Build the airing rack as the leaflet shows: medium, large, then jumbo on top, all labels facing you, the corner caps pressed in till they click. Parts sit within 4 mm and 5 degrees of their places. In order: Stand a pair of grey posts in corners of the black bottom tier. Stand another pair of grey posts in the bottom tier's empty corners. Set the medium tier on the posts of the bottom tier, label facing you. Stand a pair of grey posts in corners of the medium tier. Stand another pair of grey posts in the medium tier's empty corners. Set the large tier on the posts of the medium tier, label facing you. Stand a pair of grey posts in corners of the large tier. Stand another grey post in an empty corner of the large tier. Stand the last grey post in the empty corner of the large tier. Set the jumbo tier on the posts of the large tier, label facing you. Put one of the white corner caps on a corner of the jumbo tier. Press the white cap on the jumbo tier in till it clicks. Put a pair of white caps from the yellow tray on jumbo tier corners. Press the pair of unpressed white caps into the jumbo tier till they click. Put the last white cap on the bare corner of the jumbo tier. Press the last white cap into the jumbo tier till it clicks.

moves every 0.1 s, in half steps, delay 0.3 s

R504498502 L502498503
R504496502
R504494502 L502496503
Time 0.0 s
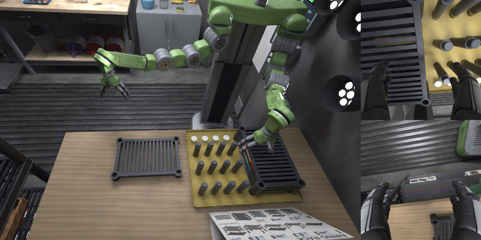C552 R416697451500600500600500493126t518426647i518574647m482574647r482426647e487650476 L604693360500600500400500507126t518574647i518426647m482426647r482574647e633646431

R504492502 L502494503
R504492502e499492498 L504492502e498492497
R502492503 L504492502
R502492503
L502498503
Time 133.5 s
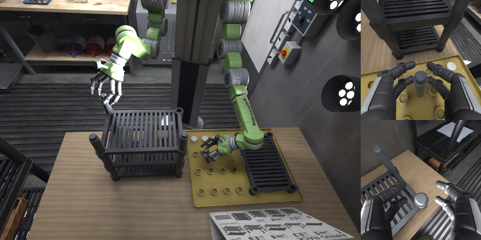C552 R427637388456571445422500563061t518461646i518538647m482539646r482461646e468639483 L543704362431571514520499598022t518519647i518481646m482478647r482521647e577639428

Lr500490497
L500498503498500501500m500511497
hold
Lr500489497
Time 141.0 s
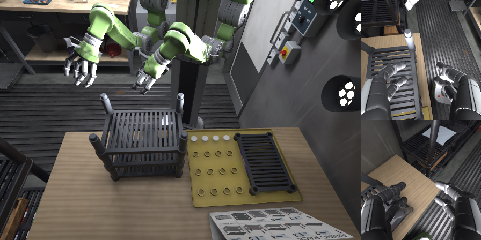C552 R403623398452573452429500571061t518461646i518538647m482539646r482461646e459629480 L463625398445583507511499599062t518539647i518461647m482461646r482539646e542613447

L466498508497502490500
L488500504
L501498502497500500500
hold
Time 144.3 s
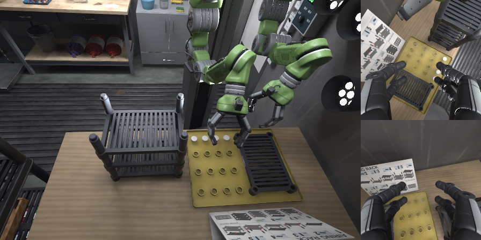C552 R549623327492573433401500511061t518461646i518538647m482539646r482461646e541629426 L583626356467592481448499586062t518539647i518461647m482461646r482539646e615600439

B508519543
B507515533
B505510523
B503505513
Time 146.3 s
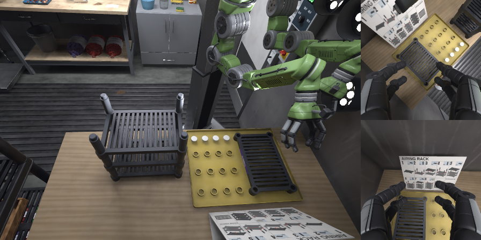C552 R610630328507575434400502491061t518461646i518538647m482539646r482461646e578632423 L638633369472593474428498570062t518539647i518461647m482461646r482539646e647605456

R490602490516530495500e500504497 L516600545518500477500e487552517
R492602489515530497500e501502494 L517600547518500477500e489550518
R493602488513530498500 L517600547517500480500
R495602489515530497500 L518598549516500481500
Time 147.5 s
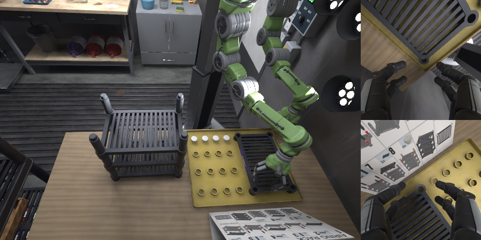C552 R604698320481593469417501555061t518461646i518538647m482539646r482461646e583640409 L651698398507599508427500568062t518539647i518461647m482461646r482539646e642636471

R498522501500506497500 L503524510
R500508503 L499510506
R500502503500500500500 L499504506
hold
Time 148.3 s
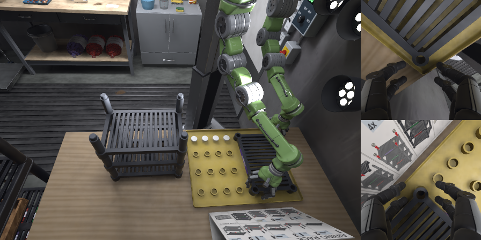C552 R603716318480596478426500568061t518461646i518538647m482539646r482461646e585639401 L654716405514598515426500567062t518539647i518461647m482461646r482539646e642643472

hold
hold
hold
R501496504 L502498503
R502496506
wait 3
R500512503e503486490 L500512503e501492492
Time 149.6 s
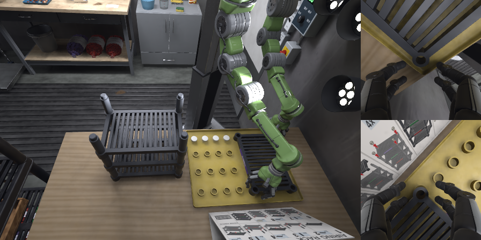C552 R603717318480596478426500568061t518461646i518538647m482539646r482461646e586638401 L654717405514598515426500567062t518539647i518461647m482461646r482539646e642643472

R501520504t500512500i500488500m500488500r500512500 L500520503t500488500i500512500m500512500r500488500
R501506504t500512500i500488500m500488500r500512500 L498508504t500488500i500512500m500512500r500488500
Rt500504500i500496500m500496500r500504500 Lt500496500i500504500m500504500r500496500
Rt500507498i500489497m500489497r500511497 Lt500492497i500511497m500511497r500489497
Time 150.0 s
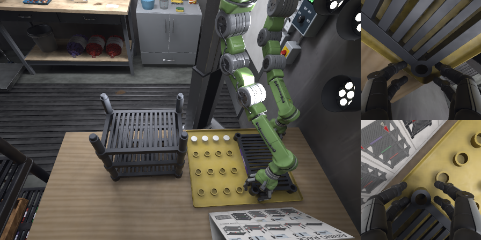C552 R604726318480596479426500568052t518466647i518534647m482534647r482466646e587638399 L654726405514598516426500567052t518534647i518466647m482466646r482534646e642644470

Rt500515494i500476491m500475491r500524491 Lt500482493i500526490m500524491r500476491
Rt500525489i500464482m500462482r500538482 Lt500473488i500539481m500537482r500463482
R500496503t500521490i500470484m500462481r500539481 Lt500473488i500539481m500530485
Rt500508497i500489495m500467485r500534485 Lt500471488i500540481m500518492r500483492
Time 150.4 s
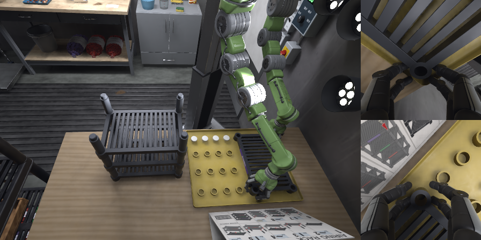C552 R604726318480596478426500568030t518477646i518522646m482526646r482473646e587638398 L654727405514598516426500567036t518526646i518473646m482477645r482523645e642645470

Rt500499501i500501502m500475491r500526491 Lt500473490i500537484m500513495r500487495
Rt500486507i500521510m500497502r500504502 Lt500475491i500535485m500511496r500488496
Rm500496502 Lt500478492i500532487m500509496r500491496
R500492503m500495501r500506501 L501492502t500482494i500527490m500504498r500496498
R498486504500502500500m500493499r500507499 L503484500500502500500t500485496i500524493m500501500r500499500
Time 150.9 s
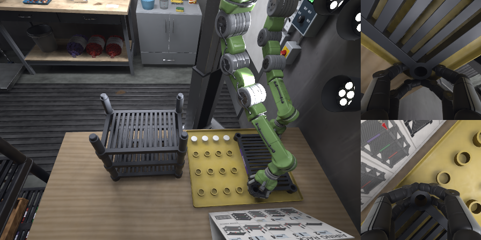C552 R604726318480596478426500568000t518491641i518502638m482525646r482474645e587638398 L654727405514598516426500567034t518524645i518474646m482495639r482506640e642645470

R488468501502506499500t500499500i500502500m500492498r500508498 L505466494498506501500t500486496i500522494m500499501r500501501
R477440499502510496500t500501500m500491498r500509498 L509442481497510502500t500487496i500520494m500498501r500502501
R467422499504514495500t500501500m500490498r500510498 L513424471495514504500t500488497i500518495m500496501r500503501
R462412498504518495500m500489497r500510497 L514416462495518506500t500490498i500515496m500495502r500505502
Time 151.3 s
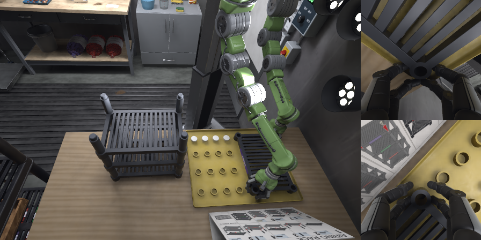C552 R603725318480596479427500568028t518478647i518522647m482527648r482474648e587638399 L654725405514598516426500568035t518525646i518474646m482494640r482506641e642644470

R456410495505520496500r500511497 L511412457495518506500t500491497i500514496m500494502r500506502
R458410491503516498500m500488496r500512496 L504412458495516506500t500491498i500513497m500495502r500505502
R459408485502514499500m500487496r500513496 L495410456494514509500t500492497i500511497m500496501r500504501
R459410485502512499500m500487495 L490412460494512509500t500491497i500513496m500498500r500502500
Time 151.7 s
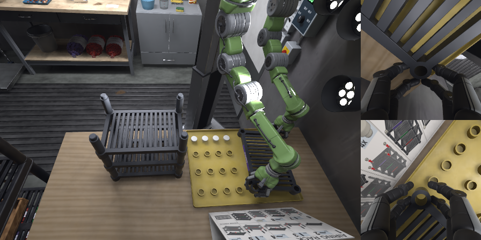C552 R597711317481597482434501575028t518478647i518522646m482526648r482474648e582636400 L656711398513599511434500575035t518525647i518474647m482490642r482509642e643640468

R461408484503510500500m500486495r500514496 L488412459493510510500i500514496m500501500r500499500e504460468
R461408484501510502500m500485495r500515495 L484414462493508510500t500488497i500517495m500504499r500496499
R463406480500508500500 L484412462493508510500t501486496i500520494m500507498r500493498
R461410481500508500500m500484495r500516495 L483412463494508509500
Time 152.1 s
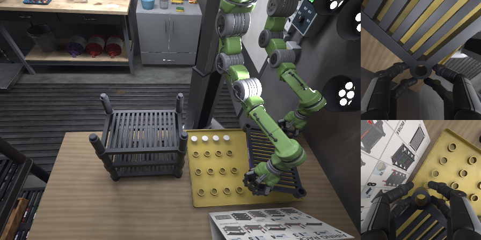C552 R588693314482597486442501582028t518478647i518522646m482526648r482474648e578629398 L656693388508599506442500582036t518525647i518474647m482485644r482515644e644630462

R463408480500508503500m500483495r500517495 L482412461494508509500t500488496i500518494m500502499r500498499
R464410482500508503500m500483494r500517494 L480412463493506510500t500490497i500516496m500497501r500503501
R464410482500506503500m500482494r500518494 L481414464493506510500t500491498i500513497m500494502r500506502
R464410482500506500500m500481494 L480414465493506510500t500492498i500512497m500494502r500506502e503444463
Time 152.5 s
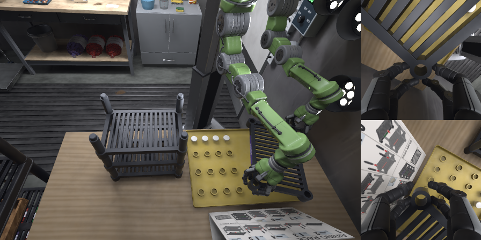C552 R580674309481597487447501585028t518478647i518522646m482526647r482474647e575619393 L652675379502600501447500585035t519525647i518474647m482491642r482509642e645620456

R464408482498506501500r500519493 L478412464494506512500i500512497m500495501r500505501e502452459
R463408480498506501500m500480494r500520493 L478412464494506512500t500492498
R464412482500506503500m500480493 L477414465493506510500t500491497i500514496m500501500r500499500
R463408480500506503500m500479493r500521493 L477412465493506510500t500489497i500516495m500504499r500496499e500438460
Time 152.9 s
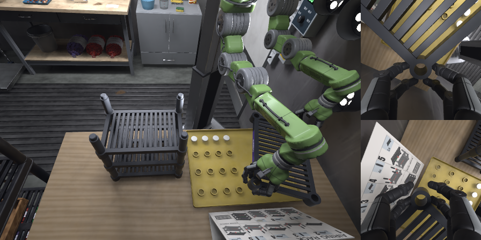C552 R572656304479597488452500588028t518478647i518522646m482526647r482474647e573606388 L648657370494600497452500588036t518525647i518473647m482487644r482513644e645608449

R464412482500506503500e492452479 L478414467494506512500t500488496i500518494m500506498r500494498e502440459
R468416484498506501500m500478493r500522492e489470461 L479418468494504512500e502438462
R473432487m500477492r500523492e494488472 L482434476494504509500i500516495m500501499r500499499e502448469
R482448493498502501500e496494481 L489452485t501490497i500515496m500499501r500502501e501462477
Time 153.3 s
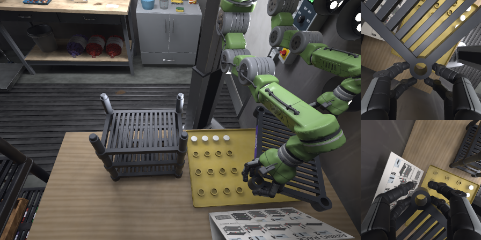C552 R564637299476597489456500590028t518478647i518522646m482526647r482474647e570591382 L643639361486599493456500590036t518525647i518473647m482486644r482514644e646596441

R491474502m500476492r500524492 L495474496497502502500m500497501
R498486504r500525491 L498486504497500502500i500514496
Rm500475491 Lr500502500
Rm500474491r500526491 Lt500491497
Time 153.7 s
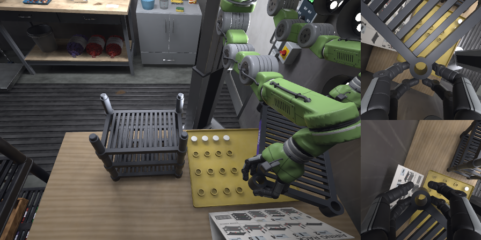C552 R558623294475596488459500591028t518478647i518522646m482525647r482475647e568587376 L639625355481598491458500591035t518525647i518474647m482489642r482511642e646585435

Rr500526490e500476500 Lr500501500
Rm500473490r500527490e500476503 L499498506t500490497i500516496m500501500r500499500e502500496
Lt500488496i500518494m500503499r500496499
Rm500472490r500528490 Lt500487496i500519494m500504499r500495499
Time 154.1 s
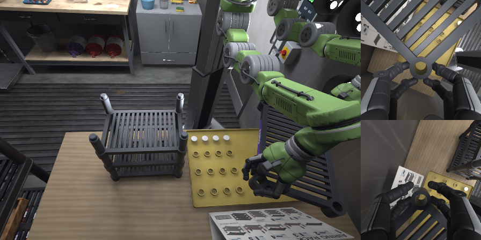C552 R558622294475596488459500591028t518478647i518522646m482525647r482475647e568586375 L639624354480597490459500591035t519525647i518474647m482487643r482513643e646584435

Rr500529489
Rm500471489 Li500518495m500501500r500499500 B499499498
Rr500530489 Lt500489497i500516495m500499500r500502500 B497496491
Rm500470489r500530488 Lt500490497i500515496m500497501r500504501 B494491482
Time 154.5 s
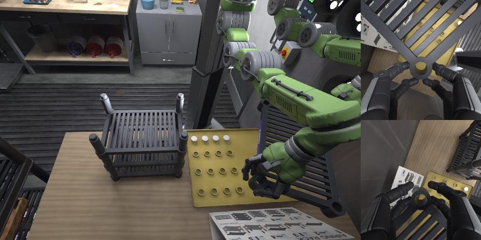C552 R557622294475596489459500591028t518478647i518522646m482525647r482475647e568584376 L639624354480597490459500591035t518525647i518474647m482489643r482511643e646585435

Rm500470488r500531488 Li500514496m500496501r500504501 B490486472
Lt500491497i500513496r500503501 B487481462
Rm500469488r500532487 Lt500489497i500515495m500499500r500501500 B484477452
Lt500488497i500517495m500503499r500498499 B481474445
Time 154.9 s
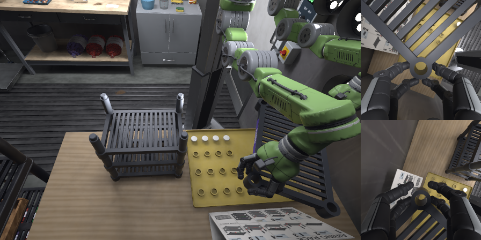C552 R551622295474596489461500592028t518478647i518522646m482525647r482475647e562584377 L634624353479597491461500592035t518525647i518474647m482489643r482511642e642585433

Rm500468487r500533487 Lt500487496i500519494m500504498r500496498 B478471439
Rr500533486 L503496510500500500500m500504499r500496499 B475468432
Rm500467487r500534486 Li500518494 B474465427
Rm500467486 Lm500500501r500500501 B472464423
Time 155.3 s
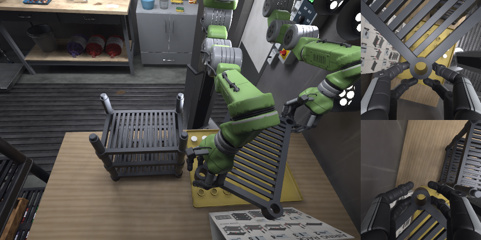C552 R511622302473596493474500597028t518478647i518522646m482525647r482475647e534584381 L601624348478597494474500596035t518525647i518474647m482487643r482513643e621585427

Rr500535485 Lt501488497i500517495m500498501r500502501 B471463420
Rm500466486 Lt501489497i500515496m500497501r500503501 B470462418
Rm500466485r500536485 Lt500490497i500514496m500496501r500504501 B471462418
Rm500465485 Lt500491497i500513496m500496501r500504501 B470462419
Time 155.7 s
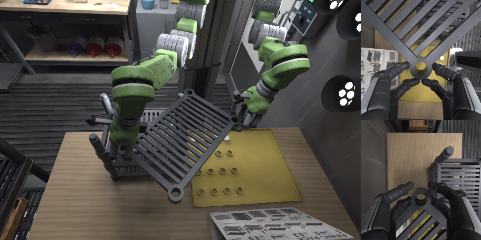C552 R453622323472596498495500600028t518478647i518522646m482525647r482475647e492584397 L550624349478597499495500600035t518525647i518474647m482491642r482509642e586584423

Rr500537484 B471463421
Rm500464484 Lt500489497i500515496m500501500r500499500 B473465425
Lt500487497i500517495m500504499r500496499 B475467429
Rm500463484r500538483 Lt500486496i500519494m500506498r500494498 B477470435
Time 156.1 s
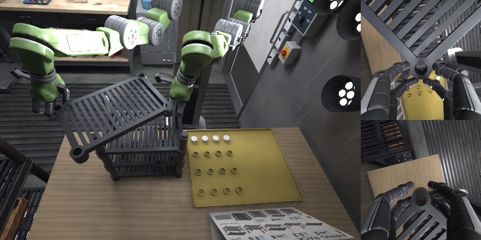C552 R392622363473596505519500598028t518478647i518522646m482525647r482475647e449584424 L493624365478598504519500598035t518525647i518474647m482487643r482513643e547584427

Lm500504498r500496498 B479472441
Rm500463483 Lt500489497i500517495m500500499r500501500 B482476449
Rm500462483 Lt500490497i500514496m500496501r500504501 B485480458
Rr500538482 Lt500491497i500512496m500494502r500506502 B489484466
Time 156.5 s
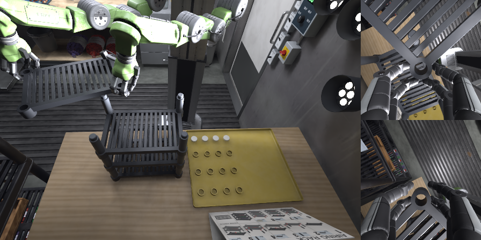C552 R349622409475596511540500592028t518478647i518522646m482525647r482475647e418584457 L448624389480598509540500592035t518525647i518474647m482489643r482511643e514584438

Rm500462482 Lt500492498i500512497 B492488475
Lt501491497i500513496m500498501r500502501 B495493486
Lt501488496i500517495m500503499r500497499
Lt500487496i500519494m500505498r500495498
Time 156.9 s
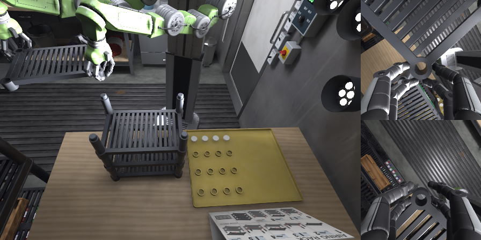C552 R328622442476596514552500586028t518478647i518522646m482525647r482475647e402584480 L424624409481598511551500586035t518525647i518474647m482488643r482512643e495584448

Lr500495498
Li500518494
Lt500488497i500517495m500500501r500500501
Lt500489497m500499501r500501501
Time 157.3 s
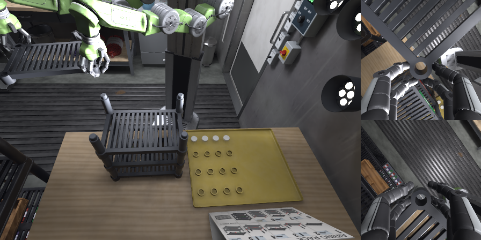C552 R325622448477596514554500584028t518478647i518522646m482525647r482475647e400584484 L420624413481598512554500584035t518525647i518474647m482488643r482512643e492584451

Li500516495m500498501r500502501
Lt501490497i500514496m500497501r500503501
Lt501491497i500513496m500496501r500504501
Li500513497
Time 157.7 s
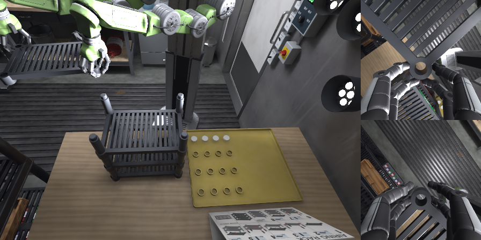C552 R325622448477596515554500584028t518478647i518522646m482525647r482475647e399584484 L420624413481597512553500585035t518525647i518474647m482489642r482510643e491584451

R512496499 L512496499i500514496m500499500r500501500
R518496491498500497500 L520496493499500498500t500489497i500516495m500502499r500498499
R532496479495500494500 L533494481496498495500t500487496i500519494m500505498r500495498
R549496462492498489500 L551492465494498492500m500505498r500495498
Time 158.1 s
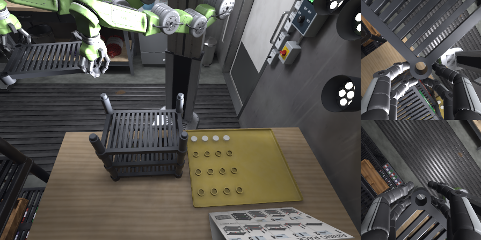C552 R325622448477596515554500584028t518478647i518522646m482525647r482475647e399584484 L420624413481597512554500584036t519525647i518474647m482486643r482514643e491584451

R563496447489498485500 L566492451493498490500
R569494442490498483500 L571492445492500489500m500501500r500499500
R569494442491498484500 L571492445493498488500t500488497i500517495m500499501r500501501
R567494443489500485500 L570492446493498488500e514490475
